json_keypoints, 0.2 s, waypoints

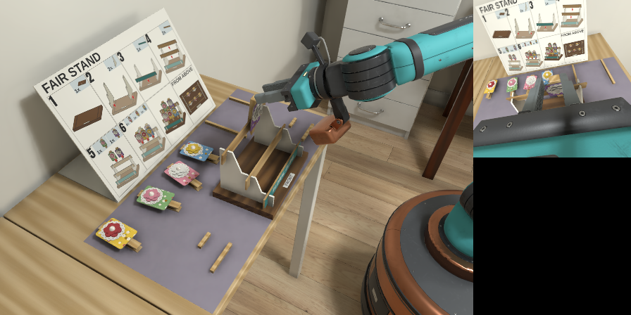R 543 450 215, 85 22 -48, 25 -97 0, 30. Base. Camera 99 1033 720, 48 -54 -69, -74 -67 0
{"arm": {"points": [441.4, 423.0, 272.2, 537.1, 473.9, 215.0, 549.8, 425.8, 215.0]}, "base": [0.0, 0.0, 0.000]}

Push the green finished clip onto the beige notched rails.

{"arm": {"points": [436.2, 454.4, 283.9, 531.7, 499.6, 221.8, 540.4, 450.7, 219.5]}, "base": [0.0, -0.1, 0.000]}
